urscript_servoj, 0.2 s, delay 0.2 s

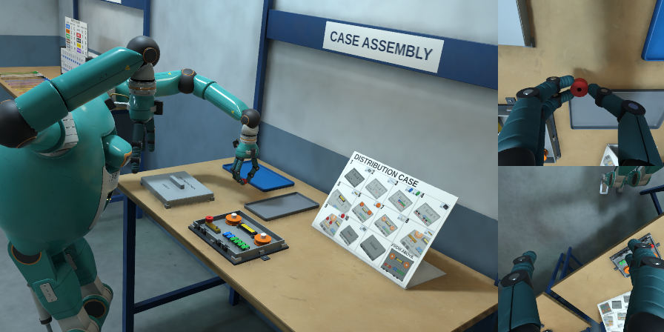R joints 119 110 -70 113 122 -115 -53, 298 -400 382, 1 0 -100, 0 100 0, 126, tips 0 -75 146, 12 74 147, -12 74 147. L joints 103 55 -99 74 -74 72 70, 571 236 90, 0 0 -100, 84 55 0, 18, tips 0 18 145, 12 -18 146, -12 -17 146. Torso joints 468. Base. Camera 488 -1497 780, 5 94 -34, 100 -2 9
servoj([2.0759, 1.9154, -1.2189, 1.9721, 2.1298, -2.0050, -0.9279]) # right
rq_move(0) # right
set_thumb([0.000, -0.075, 0.146]) # right
set_index([0.012, 0.074, 0.147]) # right
set_middle([-0.012, 0.074, 0.147]) # right
servoj([1.7907, 0.9551, -1.7195, 1.2979, -1.2881, 1.2619, 1.2277]) # left
rq_move(219) # left
set_thumb([0.000, 0.018, 0.145]) # left
set_index([0.012, -0.018, 0.146]) # left
set_middle([-0.012, -0.017, 0.146]) # left
set_torso([0.468])
set_base([0.000, 0.000, 0.0000])

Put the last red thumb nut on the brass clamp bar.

servoj([2.0755, 1.9163, -1.2192, 1.9717, 2.1294, -2.0045, -0.9294]) # right
servoj([1.8681, 0.7966, -1.7329, 1.4208, -1.2970, 1.2300, 1.8841]) # left
rq_move(249) # left
set_thumb([0.000, 0.011, 0.143]) # left
set_index([0.012, -0.013, 0.145]) # left
set_middle([-0.012, -0.011, 0.144]) # left
set_base([0.000, 0.000, -0.0003])
